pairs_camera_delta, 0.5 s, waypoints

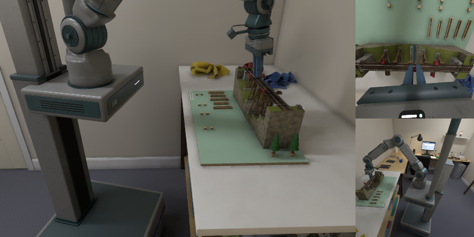R 276 -158 858, 14 86 49, -15 -47 87, 8. Base. Camera 440, 0 -88 -47

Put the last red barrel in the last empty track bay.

position x=+42 y=+49 z=-73 rotation rx=-0.2 ry=+5.7 rz=+2.9 grip=-3 | base forward=+0 left=+0 turn_left=+0.0
